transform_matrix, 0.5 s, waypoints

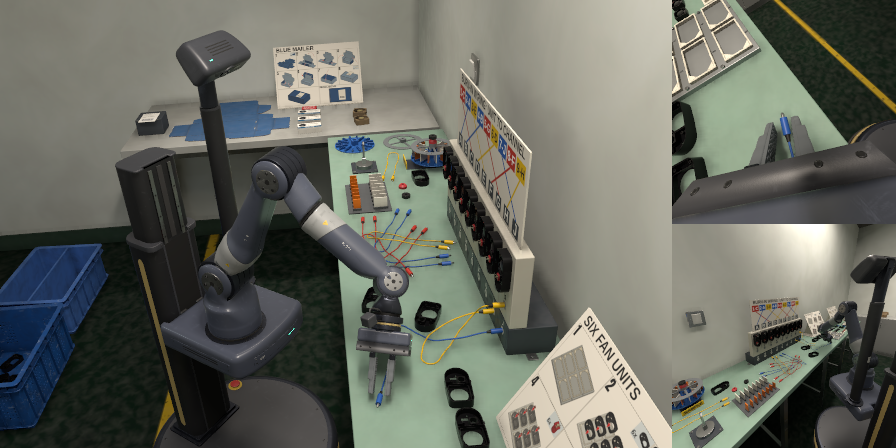R 560 -85 28, 22 -62 -75, -94 -33 0, 23. Base. Camera 1049 -874 956, -51 70 -49, 83 56 -6
matrix: 0.246 -0.944 0.218 0.560 -0.708 -0.329 -0.625 -0.085 0.662 -0.001 -0.750 0.028; gripper: 0.023
base: 0.000 0.000 0.000

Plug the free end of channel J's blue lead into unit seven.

matrix: 0.246 -0.944 0.220 0.560 -0.708 -0.330 -0.624 -0.086 0.662 -0.002 -0.750 0.015
